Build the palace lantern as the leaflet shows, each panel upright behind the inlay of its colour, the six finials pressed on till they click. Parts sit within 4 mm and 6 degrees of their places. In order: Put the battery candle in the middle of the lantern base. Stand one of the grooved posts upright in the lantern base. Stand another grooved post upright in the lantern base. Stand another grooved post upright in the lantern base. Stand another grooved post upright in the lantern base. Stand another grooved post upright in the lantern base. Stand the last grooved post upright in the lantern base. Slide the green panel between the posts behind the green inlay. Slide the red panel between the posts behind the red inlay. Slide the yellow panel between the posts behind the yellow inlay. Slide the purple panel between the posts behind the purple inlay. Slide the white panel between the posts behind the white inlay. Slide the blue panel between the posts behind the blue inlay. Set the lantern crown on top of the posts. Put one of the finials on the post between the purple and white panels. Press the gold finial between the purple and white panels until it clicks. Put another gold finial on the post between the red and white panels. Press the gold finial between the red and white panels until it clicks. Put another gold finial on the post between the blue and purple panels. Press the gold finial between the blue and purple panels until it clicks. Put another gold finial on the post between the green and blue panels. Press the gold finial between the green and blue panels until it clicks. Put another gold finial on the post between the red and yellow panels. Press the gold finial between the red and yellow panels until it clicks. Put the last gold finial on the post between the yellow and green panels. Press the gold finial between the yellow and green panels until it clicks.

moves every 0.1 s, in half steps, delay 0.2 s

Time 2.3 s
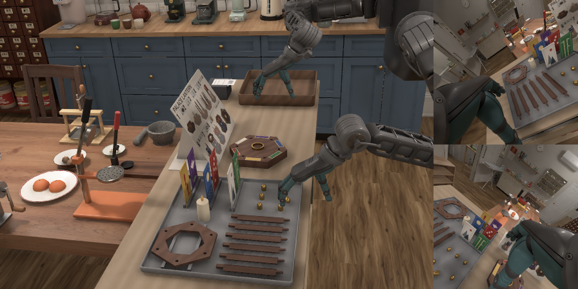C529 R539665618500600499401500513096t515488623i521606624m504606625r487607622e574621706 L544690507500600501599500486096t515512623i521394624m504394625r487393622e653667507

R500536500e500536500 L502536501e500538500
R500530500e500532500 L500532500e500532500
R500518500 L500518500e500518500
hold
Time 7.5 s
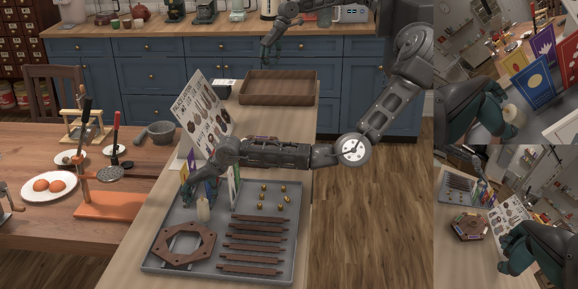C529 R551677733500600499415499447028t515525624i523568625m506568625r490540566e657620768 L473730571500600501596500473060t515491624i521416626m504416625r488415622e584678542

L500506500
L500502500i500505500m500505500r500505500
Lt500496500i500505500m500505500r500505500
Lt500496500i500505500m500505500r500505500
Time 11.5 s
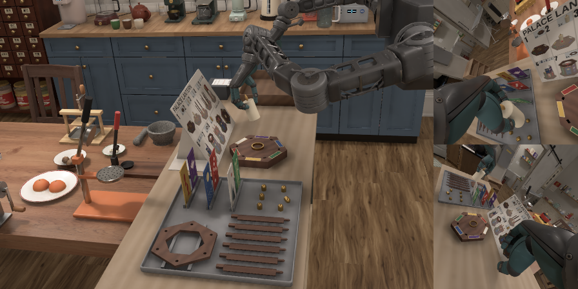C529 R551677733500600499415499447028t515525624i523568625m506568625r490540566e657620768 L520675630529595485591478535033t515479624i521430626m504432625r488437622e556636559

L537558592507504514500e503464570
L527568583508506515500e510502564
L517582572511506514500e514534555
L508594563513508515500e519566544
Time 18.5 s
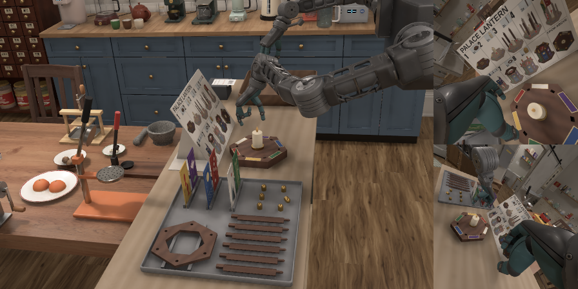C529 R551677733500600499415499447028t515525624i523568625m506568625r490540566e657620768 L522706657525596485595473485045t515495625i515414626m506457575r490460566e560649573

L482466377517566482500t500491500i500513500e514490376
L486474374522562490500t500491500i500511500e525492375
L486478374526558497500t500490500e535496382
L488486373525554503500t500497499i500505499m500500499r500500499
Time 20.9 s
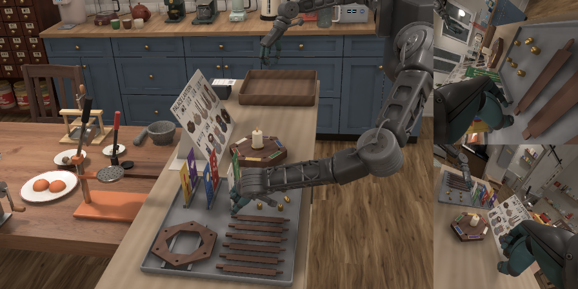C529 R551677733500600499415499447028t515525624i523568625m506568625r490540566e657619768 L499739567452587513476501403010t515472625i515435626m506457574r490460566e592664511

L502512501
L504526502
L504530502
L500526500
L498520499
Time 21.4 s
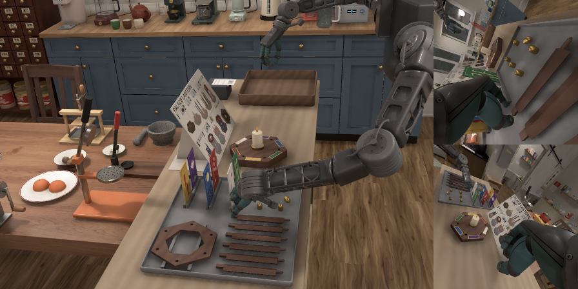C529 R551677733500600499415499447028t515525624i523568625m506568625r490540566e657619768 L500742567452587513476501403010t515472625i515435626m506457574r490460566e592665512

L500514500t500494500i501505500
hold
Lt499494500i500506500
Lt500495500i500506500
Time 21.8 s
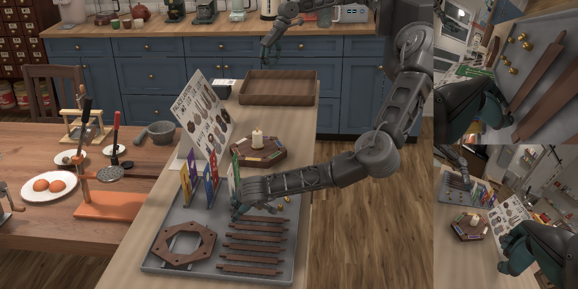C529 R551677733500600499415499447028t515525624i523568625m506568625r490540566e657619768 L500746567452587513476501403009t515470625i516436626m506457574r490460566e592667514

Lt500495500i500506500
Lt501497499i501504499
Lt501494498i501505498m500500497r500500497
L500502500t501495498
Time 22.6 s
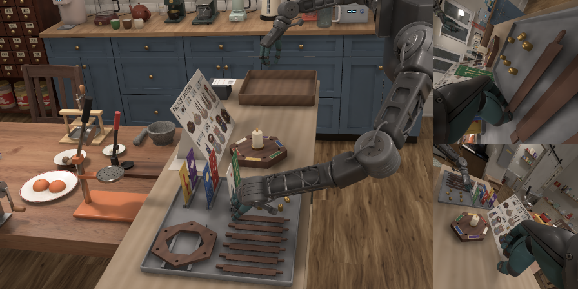C529 R551677733500600499415499447028t515525624i523568625m506568625r490540566e657619768 L500746567452587513476501403001t515465625i516442626m506457571r490460563e592667514

hold
L503472499496500489500
L508432497493502472500
L511406494490500464500
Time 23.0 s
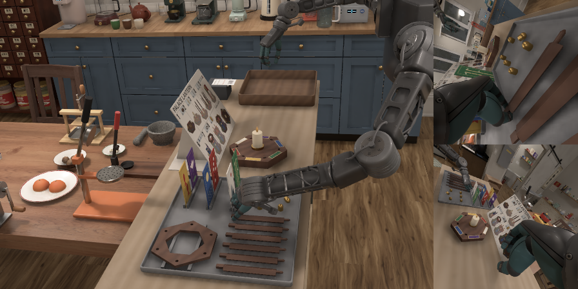C529 R551677733500600499415499447028t515525624i523568625m506568625r490540566e657619768 L500746567452587513476501403001t515465625i516442626m506456569r490459561e592667514

L520406494490500460500e474446481
L534410494490500460500
L542412491492500461500t500495498m500500499r500500499
L552420489491500458500i501505498m500500498
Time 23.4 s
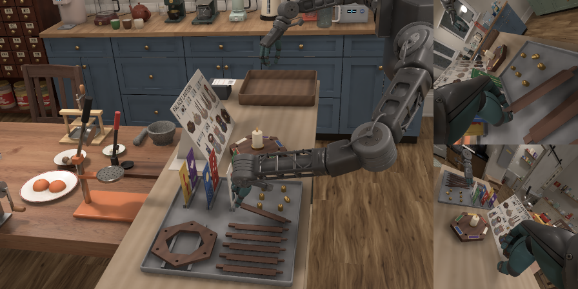C529 R551677733500600499415499447028t515525624i523568625m506568625r490540566e657619768 L504730566474596507476500403001t515465625i516442626m506456569r490459561e587657510

L560430486491500458500
L564436486492500461500
L568438483492500461500t500495499
L562436485493500468500
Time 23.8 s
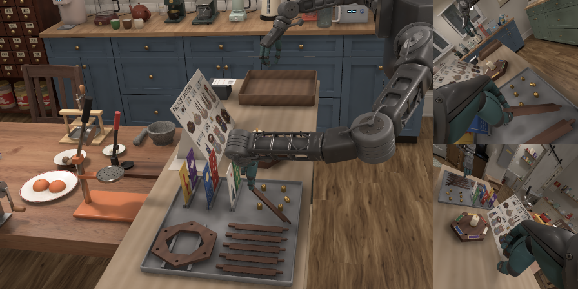C529 R551677733500600499415499447028t515525624i523568625m506568625r490540566e657620768 L515713563502600499476500403001t515465624i516442625m506456568r490459560e586650507

L550432488496500480500
L535440492499502488500e512470479
L520456496
L509476500501500498500i500503499
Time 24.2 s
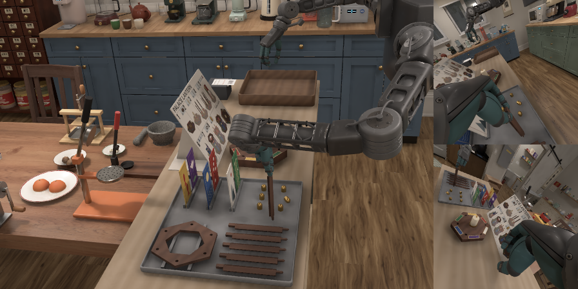C529 R551677733500600499415499447028t515525624i523568625m506568625r490540566e657620768 L528701560523597494476500403001t515465624i516442625m506456568r490459560e588644502

L502490501
L500496500t501495499
hold
Lt501496499
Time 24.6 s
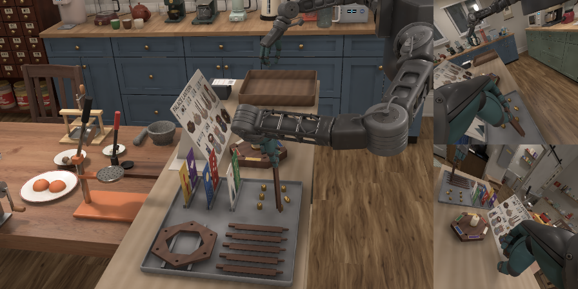C529 R551677733500600499415499447028t515525624i523568625m506568625r490540566e657620768 L532693559526596494476500403001t515465624i516442625m506456568r490459560e590641500

hold
hold
hold
R495494478480518504500 L497498521484474486500
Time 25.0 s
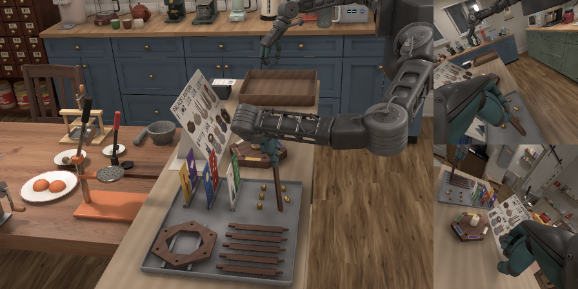C529 R551677733500600499415499447028t515525624i523568625m506568625r490540566e657620768 L532693558526596494476501403001t515465624i516442625m506456568r490459560e590641500

R492488452459534507500 L492496540471448473500t501494498i501506498
R493488430451538506500 L491494549468438470500t501493498r500500499
R497492417447536504500 L493494543468436470500t501492498i501508498m500499498r500499498
R500498405446530503500 L496490538472434469500t501490497i501509497m500500497r500499498
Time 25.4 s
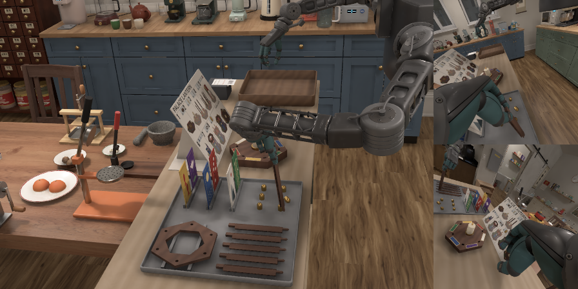C529 R550676727496599485410490458028t515525624i523568625m506568625r490540566e659619768 L532692563537592490494491401001t515465624i516442625m506456568r490459560e587642502

R501500399444524502500 L498488537476432471500t502489496i502511496m500500497r500499498
R502500397445520501500 L500486533478432472500t502487496i502512496m500499497r499499498
R503502400446516497500 L502484529482432472500t502486495i502513495
R501502417453512496500 L504486524487442476500t502485495i502514495e507488490
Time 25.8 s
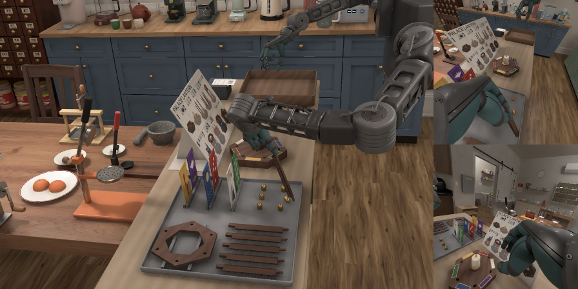C529 R549674706487585449403477487028t515525624i523568625m506568625r490540566e660619767 L532690572561579495536467413000t515465624i516443625m506456565r490458558e584642504

R499504431461508497500 L504488520491454481500r500500499e507486490
R497504439466506497500 L504488520492458483500t502488496i502512496
R498502448471504495500 L504490515495464487500t501492498i501507498
R499502464478502496500e483524499 L505494509498476490500t501494498i501506498e506498496
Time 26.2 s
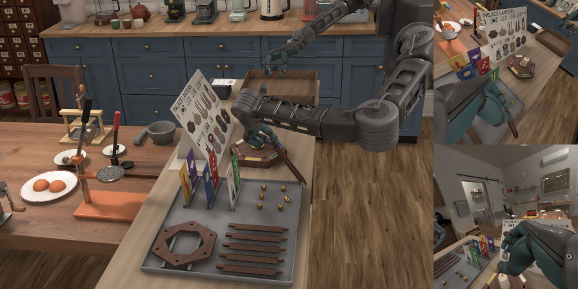C529 R549673686482563424402478505028t515525624i523568625m506568625r490540566e654623768 L533686578572567516561449439001t515464624i516443625m506455563r489457556e585639502

R500500476483502499500e492524498 L504494506500484491500m500501501r500500501e504498497
R500502480486500498500e493518497 L502494505499484493500i501506498
R498498481486500498500e488514497 L502496505499484493500
R496500480486500498500e486514496 L502496505499484493500
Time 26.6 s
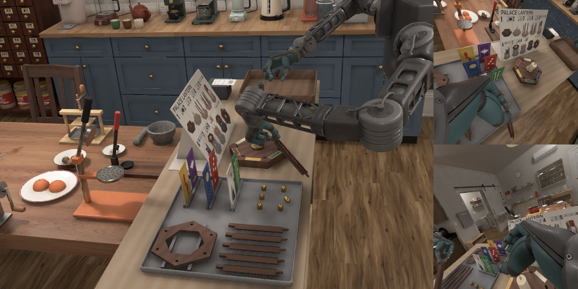C529 R549673678482548414402482510028t515525624i523568625m506568625r490540566e650628767 L534684581574561529567442453001t515465624i516442625m506455563r490457556e587639501

R499500479486500498500e489518495 L501494507499486493500
R499500479486500498500 L502496505499486493500
R498502481484500497500 L504496506499484493500
R496500476478500496500 L505494509500478491500
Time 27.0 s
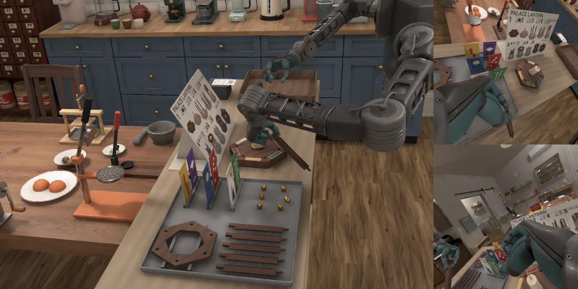C529 R549673673483539409402485512028t515525624i523568625m506568625r490540566e647631767 L534683583573558537569438462001t515465624i516442625m506456564r489457557e588638500

R491500458461500493500 L508486517500456480500
R488500446450498490500 L512480526501436470500
R490500456458496491500 L515476529505430465500
R493498477474498494500 L515476534509430462500
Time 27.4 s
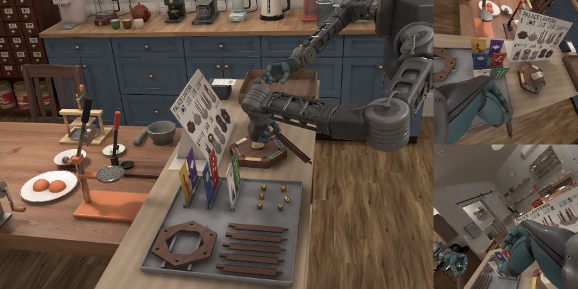C529 R547672666484521404401491514028t515525624i523568625m506568625r490540566e643637765 L535681586569552551569431477001t515465624i516442625m506456564r490457557e590637498

R497498492486500496500 L516478536512430459500
L516480536517432459500
L518480537520434456500
L517480539521438455500
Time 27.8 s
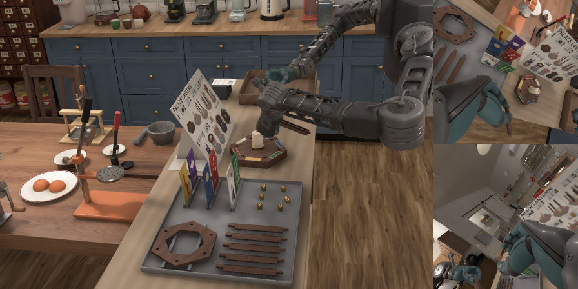C529 R546671660486500401401499514028t515525624i523568625m506568625r490540566e637643763 L537676593549534580554416503001t515465624i516442625m506456564r489457557e597634493

L515482540523442456500
L511486538523450460500
L509490528519464469500t503493498m500500501r500501501
L505494518512478479500
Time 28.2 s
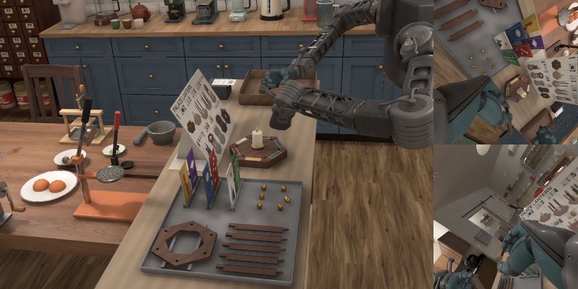C529 R546671660486499401401500514028t515525624i523568625m506568625r490540566e637643763 L539671602512511599521403509001t514465624i516442625m506456564r490457557e602632490

L503496508504490491500
L501498503501496498500
hold
hold
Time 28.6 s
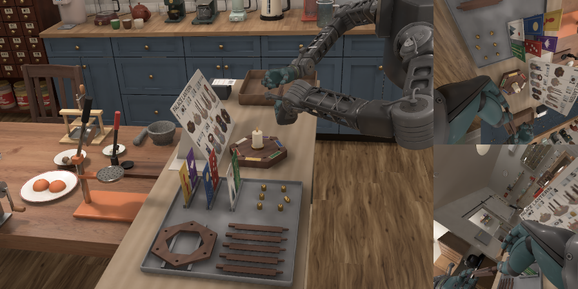C529 R546671660486499401401500514028t515525624i523568625m506568625r490540566e637643763 L540668608489500599499400500001t516465624i516443625m506456565r490458558e603632490

hold
R519504482491506496500
R533508467482514492500
R525508456484514492500
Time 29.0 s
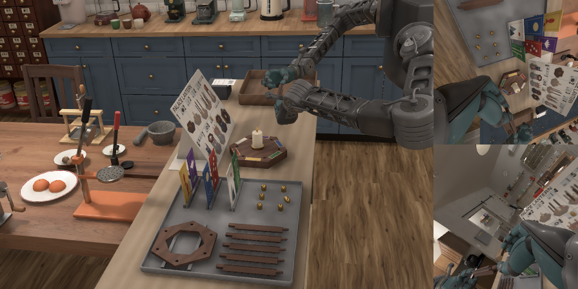C529 R546671660486499401401500514028t515525624i523568625m506568625r490540566e637643763 L540668608488500599499400500001t516465624i516443625m506456565r490458558e603632490

R505502456 L500500500
R494498455496502498500
R493496459498500499500
R494498471
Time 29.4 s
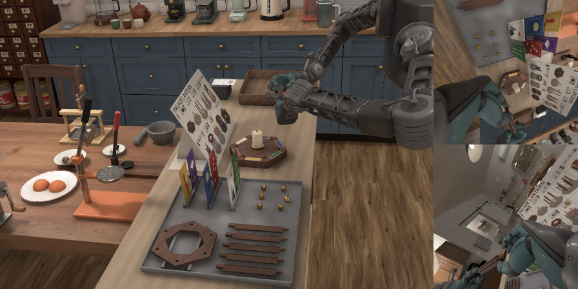C529 R550671652478491403402506521028t515525624i523568625m506568625r490540566e637651760 L540668608488500599499400500001t516465624i516443625m506456565r490458558e603632490

R495498482t500505500i500495500m500495500 Lt501492498
R497498492
Rt500505500i500495500m500495500
R500500500t500504500i500495500m500495500
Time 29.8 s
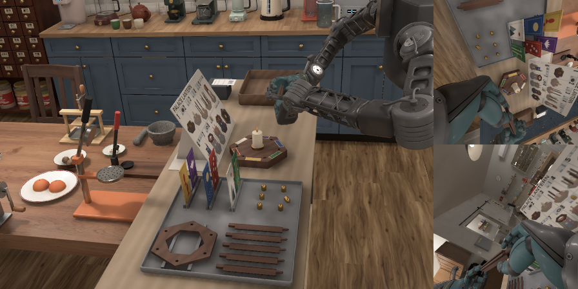C529 R549671645478490403403506521026t515526624i523567626m506567625r490540566e633656757 L540668608488500599499400500001t516465624i516443625m506456565r490458558e603632490

Rt500504500i500495500m500495500
Rt500504500i500494500m500495500
Rt500504500i500494500m500495500
Rt500504500i500494500m500495500
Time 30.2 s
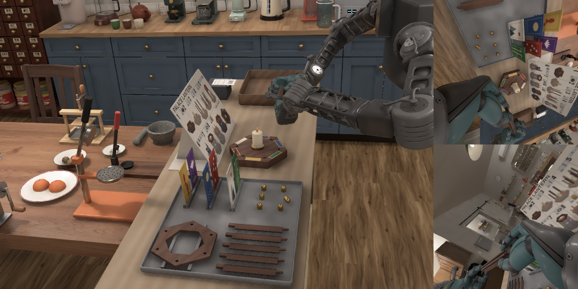C529 R549671645478490403403506521015t515531624i523561626m506561625r490540566e633656757 L540668608488500599499400500001t515465624i516442625m506456565r490458558e603632490

Rt500499500i500494500m500495500
Rt500502499i500498499m500499499
Rt501509497i499496498m500498498r500500499
Rt502517495i499495497m500496497r500500497
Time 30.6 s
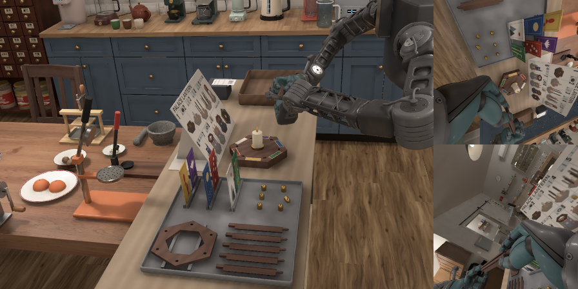C529 R549671645478490403403506521007t515533625i524555626m506555626r490540566e633656757 L540668608488500599499400500001t515465624i516442625m506456565r490458558e603632490

Rt502518494i498493497m500494497
Rt502516495i498492497r500500497
Ri497491497m499493497r500500497
hold
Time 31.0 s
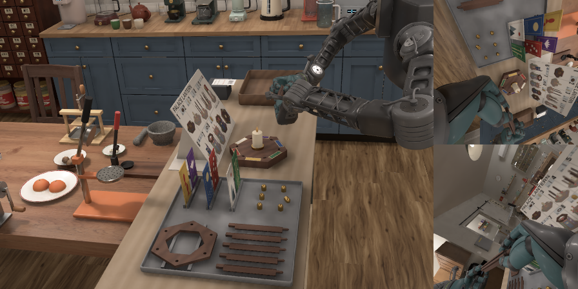C529 R549671645478490403403506521004t515536624i524554626m506555625r490540564e633656757 L540668608488500599499400500001t515465624i516442625m506456565r490458558e603632490

Rr500500497
hold
Rt503513496i499492497m500494498r500501497
Rt502510497i499493497m500496498
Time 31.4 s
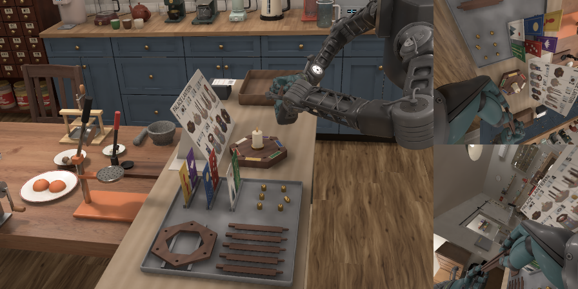C529 R549671645478490403403506521004t514536624i523554626m506555625r490540561e633656757 L540668608488500599499400500001t515465624i516442625m506456565r490458558e603632490

Rr500501498
R499500502r500501499
hold
Rr500501499
hold
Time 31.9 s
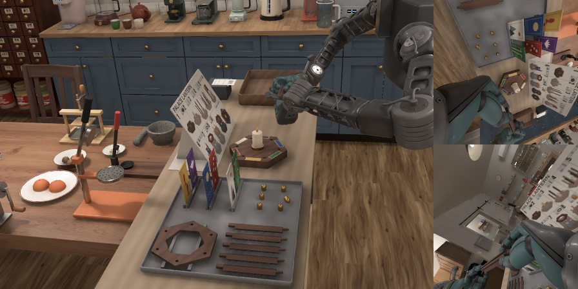C529 R549671645478490403403506521004t515536624i524554626m506555625r490541557e633656757 L540668608488500599499400500001t515465624i516442625m506456565r490458558e603632490

Lt500496499i500503499
Lt500501500i500501500
Lt500502500i500498500
Lt500504500i499496500
Lt500505500i499494500m500500502r500501502
Lt500504500r500501505
Lm500502505r500501506
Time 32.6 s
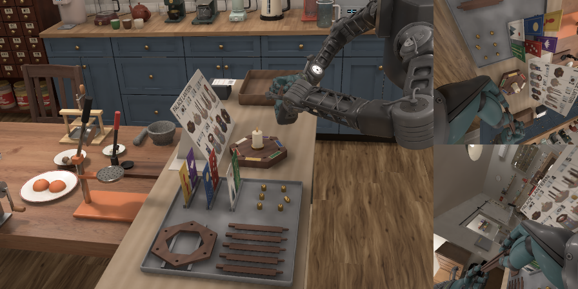C529 R548671645478490403403506521004t515536624i524554626m506555625r490543556e633656757 L540668608488500599499400500006t515468624i515439625m506456565r490458558e603632490

Lr500501505
Lm500501504r500501503
hold
Lm500500502r500500501
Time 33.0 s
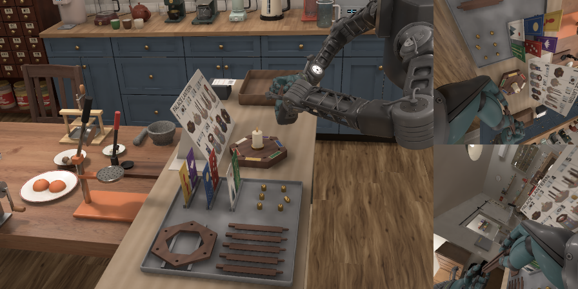C529 R548671645478490403403506521004t515536624i524554626m506555625r490543556e633656757 L540668608488500599499400500010t515471624i515435626m506458570r490460565e603632490

Lm500500502
hold
Lm500499502
L499500497
hold
L500500500
hold
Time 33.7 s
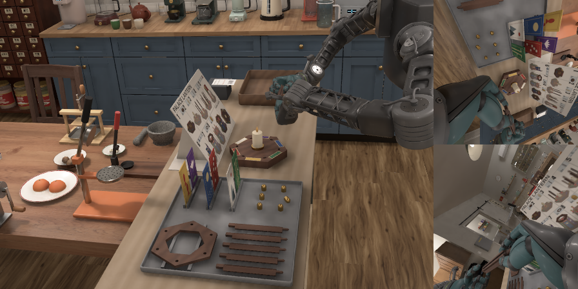C529 R548671645478490403403506521004t515536624i524554626m506555625r490543556e633656757 L540668607488500599499400500011t515471624i515435626m507457574r490460566e603632490

R501500503 L500500496
R497504512503498499500 L493496468501502503500
R490510522509494495500 L483496441499506506500
R471516524518484491500 L479498437498518519500
R453520520524478487500e486490502 L477502450497528530500
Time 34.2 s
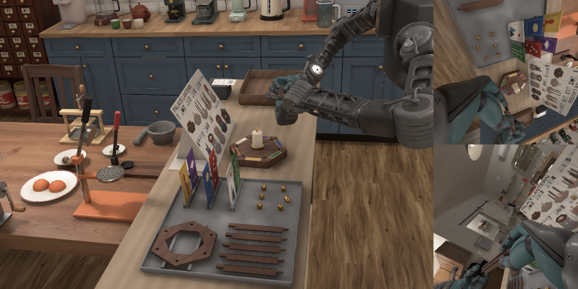C529 R548671646479491403402507521004t515536624i524554626m506555625r490543556e634655757 L539668605488500599500400500011t515471624i515435626m507457574r490460566e605631489

R450520517526480488500e498528486 L480506467498526532500
R461516513522484490500e505542480 L485508480498522528500
R471514511518486491500e492526483 L489508486498520523500
R466512511519488493500t503511497r500501500 L487506490498520523500
